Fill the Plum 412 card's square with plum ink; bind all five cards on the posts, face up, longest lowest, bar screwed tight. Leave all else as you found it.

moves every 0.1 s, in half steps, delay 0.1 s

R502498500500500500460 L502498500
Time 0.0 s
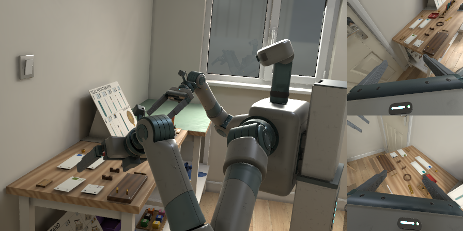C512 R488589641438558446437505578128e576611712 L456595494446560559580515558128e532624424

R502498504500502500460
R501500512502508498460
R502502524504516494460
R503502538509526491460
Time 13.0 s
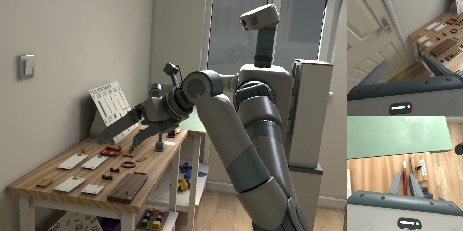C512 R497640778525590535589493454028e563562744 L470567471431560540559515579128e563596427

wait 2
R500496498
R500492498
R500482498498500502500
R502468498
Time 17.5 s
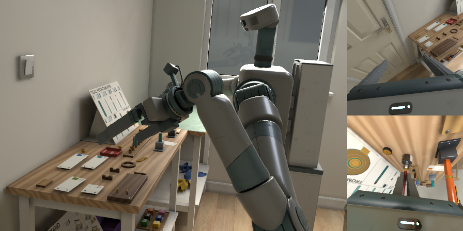C512 R474620755456561434583499444011e567568744 L470567471431560540559515579128e563596427

R497444490
R497456486
R496464478498498502500
R490470453498496502500
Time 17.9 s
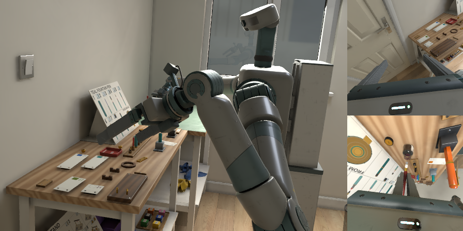C512 R473612753456561434583499444011e569564745 L470567471431560540559515579128e563596427

R484472424498494502500
R481474396496492502500
R476474378496490504500
R475476367496490504500
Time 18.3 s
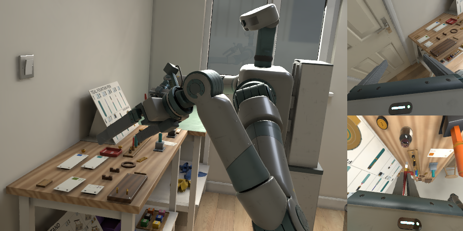C512 R470607740458560432585499447011e573563746 L470567471431560540559515579128e563596427

R474478363496488504500
R476482361494488503500
R474482361494488503500
R476484361494490503500
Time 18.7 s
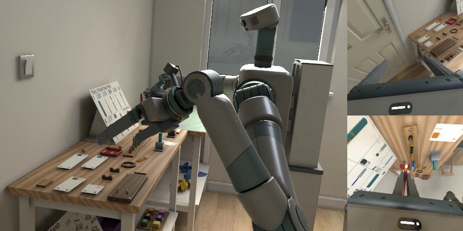C512 R466604717462557428588499453011e575563746 L470567471431560540559515579128e563595427

R476486363496490504500
R476488363496490504500
R476488363496488504500
R476490363494488503500e449514488
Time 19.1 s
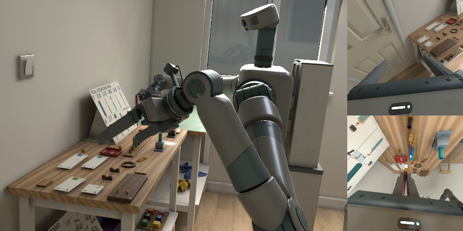C512 R462602695465555424590499457011e570565745 L470567471431560540559515579128e563595427

R476492363494488501500e443514485
R476494363494490501500e435518480
R476494363496490502500e432524476
R476496363496490504500
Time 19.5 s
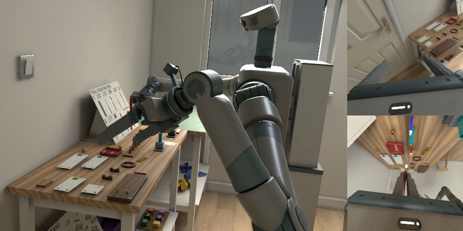C512 R456601668470552420593499464011e561568743 L470567471431560540559515579128e563596427

R476496363496488504500
R478498364496488504500
R478500364496488502500
R478502364494490501500
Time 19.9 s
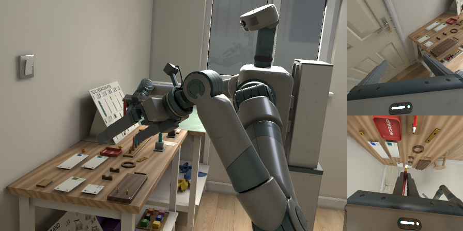C512 R452601644475550417596500471011e547572737 L470567471431560540559515579128e563596427

R475502365494490501500
R475504365494490501500
R475506365496490504500
R477508366496490504500
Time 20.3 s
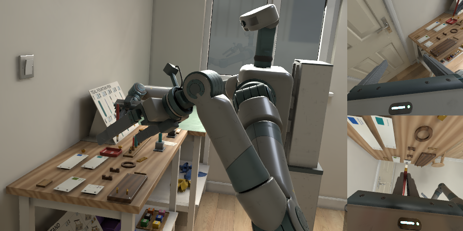C512 R447602620481547414598499478011e532577728 L470567471431560540559515579128e563596427

R477510366496490504500
R477512366496490502500
R477516368496490502500
R477524370496492502500
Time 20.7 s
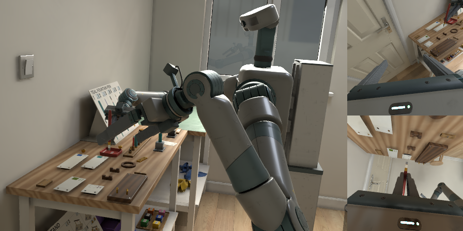C512 R443604596486544411599500484011e517581715 L470567471431560540559515579128e563596427

R477530374
R478542382498498500500
R481550394
R485560418
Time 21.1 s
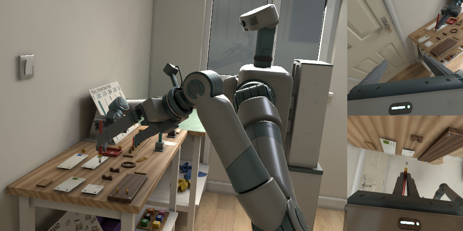C512 R439610574489543410599500488011e505585698 L470567471431560540559515579128e563596427

R491560445
R496548472
R501532488
R500514498
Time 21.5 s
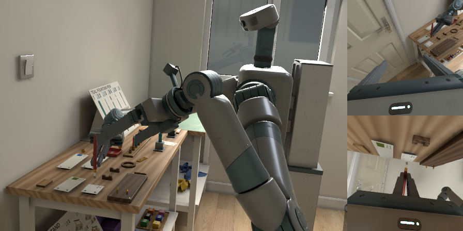C512 R437620564489543410599500488011e502591688 L470567471431560540559515579128e563596427

hold
hold
hold
hold
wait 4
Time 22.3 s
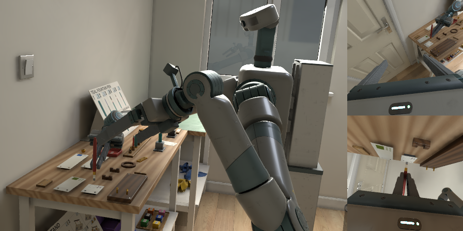C512 R437622564489543410599500488011e502592687 L470567471431560540559515579128e563596427

R504496504
hold
hold
R502498502
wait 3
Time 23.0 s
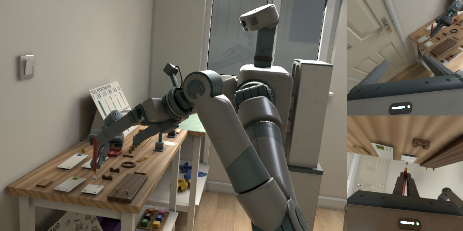C512 R437621564489543410599500488011e502592688 L470567471431560540559515579128e563596427

R504502500
R506506501
R506510501
R506510501
R506510501
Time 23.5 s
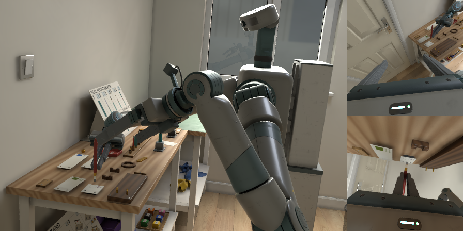C512 R437623564489543410599500488011e502592688 L470567471431560540559515579128e563596427

R508510499
R508510499
R508510501500498502500
R506506501
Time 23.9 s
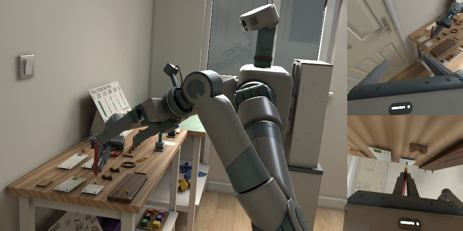C512 R438625564489543410599500488011e503594687 L470567471431560540559515579128e563596427

R504504500
R502502500500500500500
R502502502
R502502502
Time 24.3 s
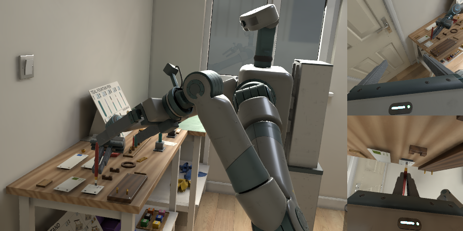C512 R438626564489543410599500488011e503595687 L470567471431560540559515579128e563596427

R502502502
R502504502
hold
R502498500
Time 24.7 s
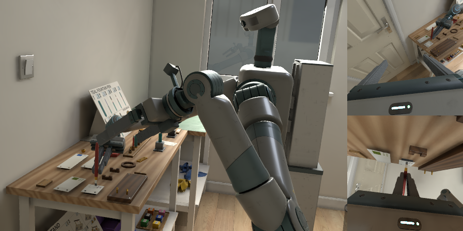C512 R438626564489542410599500488011e504595687 L470567471431560540559515579128e563596427

hold
hold
hold
hold
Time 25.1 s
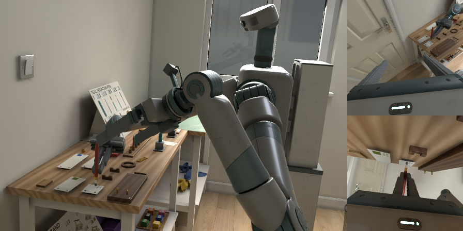C512 R438626564489543410599500488011e503595687 L470567471431560540559515579128e563596427

hold
R504498504
hold
R502500500
